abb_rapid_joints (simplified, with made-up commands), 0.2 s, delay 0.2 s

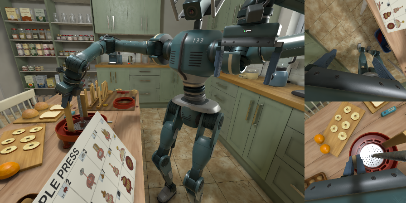R joints 97 36 -111 76 -107 80 -76, 599 -315 229, 22 -39 -89, -87 -50 0, 10. L joints 125 73 -96 122 114 -108 52, 329 307 420, 0 0 -100, 0 -100 0, 110. Torso joints 463. Base. Camera 775 411 490, -67 -65 -35, -70 72 2
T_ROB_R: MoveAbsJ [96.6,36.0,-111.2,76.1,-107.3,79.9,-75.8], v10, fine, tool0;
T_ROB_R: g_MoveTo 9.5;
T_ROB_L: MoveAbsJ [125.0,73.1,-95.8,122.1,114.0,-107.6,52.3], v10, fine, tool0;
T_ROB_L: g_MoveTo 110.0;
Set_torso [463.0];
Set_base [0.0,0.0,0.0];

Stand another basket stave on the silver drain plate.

T_ROB_R: MoveAbsJ [95.6,35.7,-111.4,75.7,-107.8,79.1,-75.4], v30, fine, tool0;
T_ROB_R: g_MoveTo 0.0;
Set_base [-0.1,-0.1,0.0];
